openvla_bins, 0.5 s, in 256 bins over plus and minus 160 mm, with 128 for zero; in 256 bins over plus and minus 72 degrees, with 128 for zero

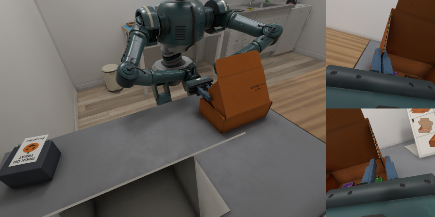R 194 -48 644, 35 58 -73, -93 29 -21, 22. L 394 -103 698, 45 54 -71, -89 29 -34, 2. Base. Camera 489, -5 -78 -63

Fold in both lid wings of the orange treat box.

83 117 144 128 128 128 51 128 128 128 128 128 128 0 128 128 128
